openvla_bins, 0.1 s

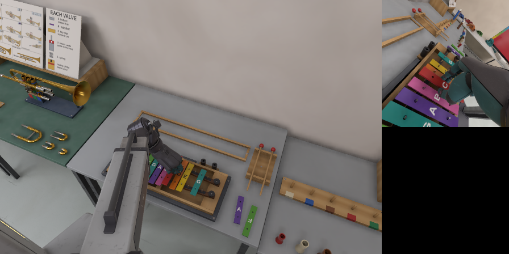R -72 165 1069, -1 65 76, 91 33 -26, 18, tips 14 31 122, 23 64 123, 7 64 123, -8 28 65, -16 31 56. Base. Camera 1000, 1 -65 -76

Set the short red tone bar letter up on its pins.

128 129 129 128 128 128 8 128 128 128 128 128 128 128 128 128 128 128 128 128 128 128 128 128 128
